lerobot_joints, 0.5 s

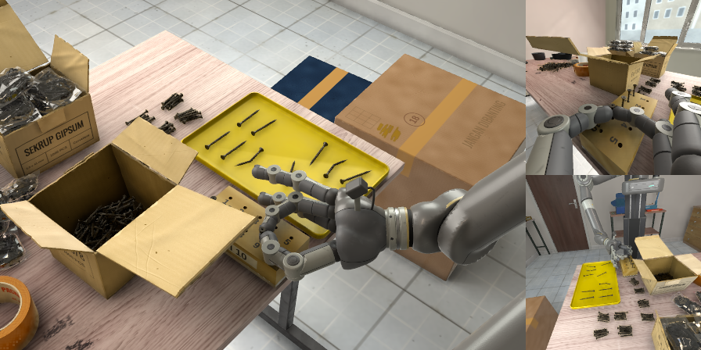R joints 74 98 27 97 40 58 -101, 519 -55 813, 65 74 -18, 75 -66 -1, 0, tips 0 -13 158, 30 95 177, 0 9 161, -30 95 176. Torso joints 912. Camera 107 292 1487, 54 -44 -72, -61 -79 4
{"j1.pos": 74.0, "j2.pos": 97.7, "j3.pos": 26.8, "j4.pos": 96.6, "j5.pos": 40.3, "j6.pos": 58.0, "j7.pos": -101.4, "grip.pos": 0, "thumb_x.pos": 0.0, "thumb_y.pos": -13.5, "thumb_z.pos": 157.8, "index_x.pos": 30.3, "index_y.pos": 94.9, "index_z.pos": 176.5, "middle_x.pos": 0.0, "middle_y.pos": 8.5, "middle_z.pos": 161.0, "ring_x.pos": -30.3, "ring_y.pos": 94.9, "ring_z.pos": 176.0, "t1.pos": 911.5}

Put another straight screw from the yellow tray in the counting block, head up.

{"j1.pos": 73.9, "j2.pos": 97.7, "j3.pos": 26.8, "j4.pos": 96.6, "j5.pos": 40.3, "j6.pos": 58.0, "j7.pos": -101.4, "grip.pos": 4, "thumb_x.pos": 0.0, "thumb_y.pos": -16.3, "thumb_z.pos": 157.8, "index_x.pos": 30.3, "index_y.pos": 118.2, "index_z.pos": 162.4, "middle_x.pos": 0.0, "middle_y.pos": 13.5, "middle_z.pos": 159.9, "ring_x.pos": -30.3, "ring_y.pos": 118.4, "ring_z.pos": 162.1, "t1.pos": 911.6}
